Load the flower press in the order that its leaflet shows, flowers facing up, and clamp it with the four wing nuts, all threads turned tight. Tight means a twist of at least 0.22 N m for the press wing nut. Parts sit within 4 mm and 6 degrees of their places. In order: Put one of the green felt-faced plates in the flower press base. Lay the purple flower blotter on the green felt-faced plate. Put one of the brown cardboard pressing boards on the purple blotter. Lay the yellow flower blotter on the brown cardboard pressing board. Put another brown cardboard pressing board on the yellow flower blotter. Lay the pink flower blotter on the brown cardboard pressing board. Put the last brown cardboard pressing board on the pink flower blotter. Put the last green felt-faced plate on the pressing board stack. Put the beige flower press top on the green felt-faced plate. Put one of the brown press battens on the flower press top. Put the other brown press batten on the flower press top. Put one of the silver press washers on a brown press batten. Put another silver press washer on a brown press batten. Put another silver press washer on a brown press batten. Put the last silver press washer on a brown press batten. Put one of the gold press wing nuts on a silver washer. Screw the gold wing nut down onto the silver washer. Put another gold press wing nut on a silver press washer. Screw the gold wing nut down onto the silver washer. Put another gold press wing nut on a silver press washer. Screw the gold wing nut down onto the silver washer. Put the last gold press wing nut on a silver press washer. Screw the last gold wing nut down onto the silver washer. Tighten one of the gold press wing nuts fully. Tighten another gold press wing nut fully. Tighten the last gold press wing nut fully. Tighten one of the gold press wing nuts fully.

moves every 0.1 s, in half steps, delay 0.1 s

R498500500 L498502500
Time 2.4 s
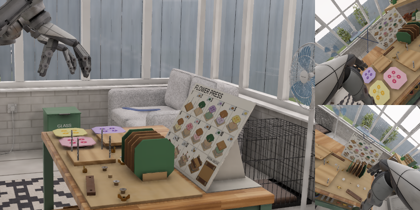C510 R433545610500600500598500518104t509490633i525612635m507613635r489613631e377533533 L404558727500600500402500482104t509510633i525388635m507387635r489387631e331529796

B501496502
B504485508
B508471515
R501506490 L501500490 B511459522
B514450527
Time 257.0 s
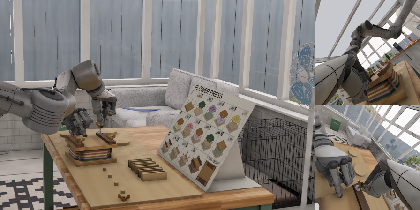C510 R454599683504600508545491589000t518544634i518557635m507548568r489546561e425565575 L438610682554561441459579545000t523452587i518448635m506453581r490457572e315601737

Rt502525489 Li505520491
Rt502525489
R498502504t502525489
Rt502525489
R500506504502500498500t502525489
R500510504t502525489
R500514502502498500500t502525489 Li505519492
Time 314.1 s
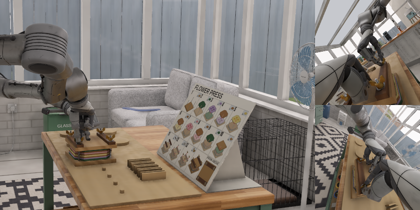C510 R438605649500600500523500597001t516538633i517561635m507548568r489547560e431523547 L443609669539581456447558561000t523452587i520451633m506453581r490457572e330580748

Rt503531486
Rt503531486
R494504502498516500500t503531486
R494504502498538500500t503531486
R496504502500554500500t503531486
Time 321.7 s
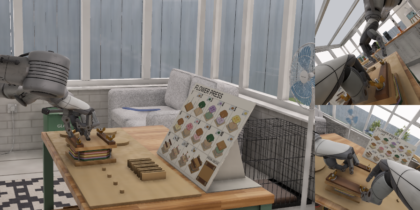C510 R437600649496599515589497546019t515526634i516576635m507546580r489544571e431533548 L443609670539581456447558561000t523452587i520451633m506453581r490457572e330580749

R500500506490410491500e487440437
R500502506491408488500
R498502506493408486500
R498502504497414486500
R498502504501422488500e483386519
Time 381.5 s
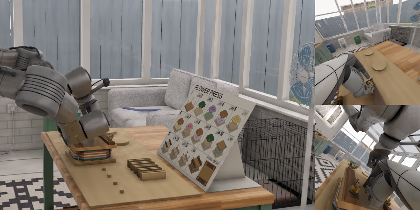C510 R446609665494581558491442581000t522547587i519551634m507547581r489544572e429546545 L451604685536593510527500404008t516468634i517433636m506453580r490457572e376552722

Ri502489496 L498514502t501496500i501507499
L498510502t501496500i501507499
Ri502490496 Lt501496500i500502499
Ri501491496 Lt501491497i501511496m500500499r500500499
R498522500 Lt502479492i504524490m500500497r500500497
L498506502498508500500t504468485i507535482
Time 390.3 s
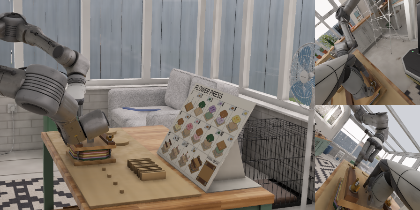C510 R445609665494581558491442581000t522548587i519551634m507547581r489544572e430545545 L427600675500600500488500599019t515474634i516425635m507453580r489456571e355521749

hold
hold
L500502504498490500500
Ri500492497 L500504504500476500500
L500504506500460500500e515450481
Ri500493497 L502502506500444500500
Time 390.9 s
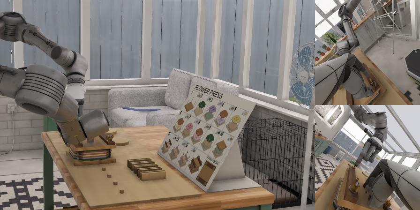C510 R445609665494581558491442581000t522547587i519551634m507547581r489544572e430545545 L427600675500600500476500597019t515474634i516425635m507453580r489456571e353517749

L502502506500440498500
L500502504500446498500e522442469
Ri499495498 L496500500498452500500e510502494
L496502502498446500500
L500504506498436498500
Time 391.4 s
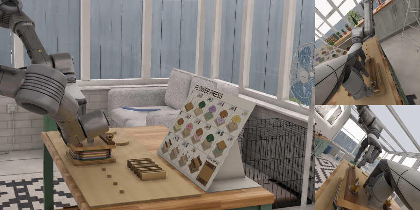C510 R445609665494581558491442581000t522547587i519550634m507547581r489544572e430545545 L427600675499600501432499573019t515474634i516425635m507453580r489456571e349512751

Ri499495498 L504502508498452496500
hold
Ri499496498 L500504502500496498500
L500504502
Ri498496498
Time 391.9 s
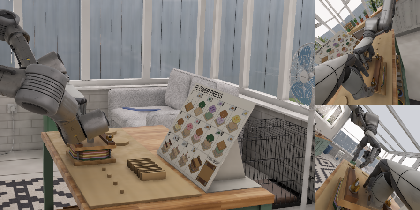C510 R445609665494581558491442581000t522547587i519551634m507547581r489544572e430545545 L427600676500600500414500552019t515474634i516425635m507453580r489456571e346520755

hold
hold
Ri498497499 L498514502t501497500i500502500
L498524502t501495500i500505500
L498528502
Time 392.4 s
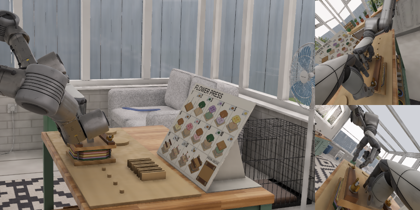C510 R445609665494581558491442581000t522547587i519551634m507547581r489544572e430545545 L427601676500600500414500552017t515472634i516426635m507453580r489456571e346522755

Ri499496498 L500524502t501496500i500505500
L500518504t501496500i500505500
L500510504i500505500
Ri499494497 Lt500496500i500505500
Ri500493497 L500504502t501496500i501505500
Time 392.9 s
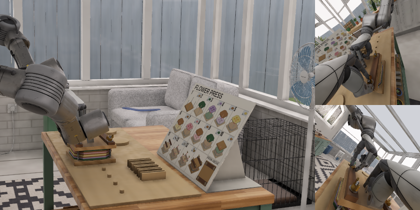C510 R445609664494581558491442581000t522547587i518553635m507547581r489544572e430545545 L427605676500600500414500552007t516466634i517433636m507453580r489456571e346525755

Lt501496500i501505500
Ri499494498 L500504502500504500500t500499500i500502500
L498506502500522502500t501487496i502513495m500500499r500500499
Ri500493497 L498506502500542502500t503474490i505525489m500500496r500500497
L498506502500550500500t504466484i507534482
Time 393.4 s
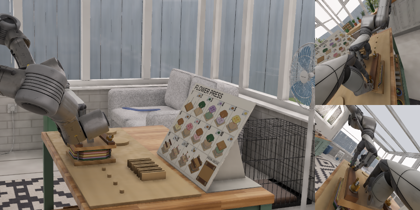C510 R445609664494581558491442581000t522547587i518552635m507547581r489544572e430545545 L427605676500600500421500561002t516463634i517437636m507453579r489456571e349519753

Ri500493497 L500504502500548500500t504467484i507532483m500500497r500500497e572398426
Ri500492497 L500504504500530500500t504467485i507533483m500500497r500500497
Lt504467485m500500497r500500497
Ri500493497 L500502504t504467485m500500497r500499497
Ri500492497 L500504504500500502500t504467485m500500497r500499497
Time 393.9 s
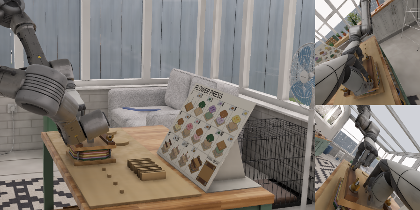C510 R445609664494581558491442581000t522548587i518552635m507547581r489544572e430545545 L427605676501600500440501580001t517462634i517438635m507452574r489456566e354506746

Ri500492497 Lt504467485m500500497r500499497
Ri500492497 L502504504500502502500t504467485m500500497r500499497
Ri500493497 L502504506500516500500t504467485m500500497e535496470
L502504504500530500500t504467485m500500497r500499498
L500504504500536502500t504467484m500499498r500499499
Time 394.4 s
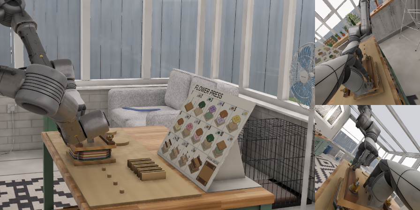C510 R445609665494581558491442581000t522548587i518552635m507547581r489544572e430545545 L427605676501600500446501584001t517462634i517438635m507452569r489454561e355507746

Ri500492497 L500504504500544502500t504467484
Ri500491497 L500504504500552502500t504467485
Ri500492497 L500502502500538502500t504468485
L500502502500516500500t504468485
Ri500493497 L500504502500504500500t504467485
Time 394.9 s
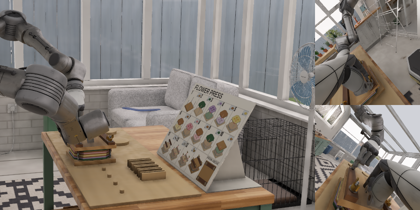C510 R446609665494581558491442581000t522547587i519551634m507547581r489544572e430545545 L427605676500600500479500598001t517462634i517438635m507451568r489454560e355520748

Lt504467485
Ri500494498 L500502502500502502500t504467485
Ri500493498 L500504502500520500500t504467485
L498504502500544498500t504467485e546522464
Ri500494498 L496504504499556488500t504467485
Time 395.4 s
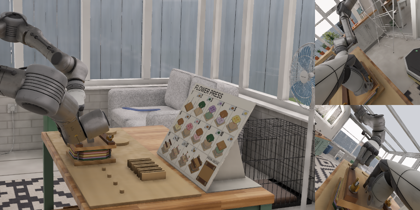C510 R446609665494581558491442581000t522547587i519552634m507547581r489544572e430545545 L427605676501600500490500599001t517462634i517438635m507451568r489454560e357524747

L494504504499556478500t504467485
Ri500492497 L494504504499538480500t504467485
Ri500493497 L498504504500516492500t504467485
Lt504467485
Lt504467485
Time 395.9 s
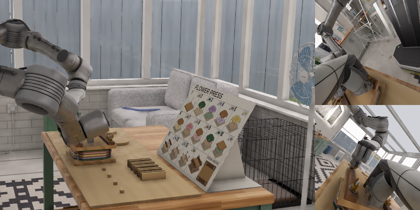C510 R446609665494581558491442581000t522547587i519551634m507547581r489544572e430545545 L427605676513599497523500597001t517462634i517438635m507451568r489454560e357528747

Ri499495498 L498504502500502498500t504467485
L496504504498520490500t504467485
L494504506493542478500t504467485e521514483
Ri499496498 L494506508489554473500t504467485
L494506508485558473500t504467485
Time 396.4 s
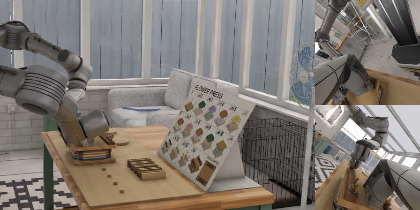C510 R446609665494581558491442581000t522547587i519551634m507547581r489544572e430545545 L427605676522597489542500591001t517462634i517438635m507451568r489454560e355532749

L496506506489540483500t504467485
Lt504467484
Lt504467485
Lt504467484
Ri499497499 L498504504500502500500t504467484
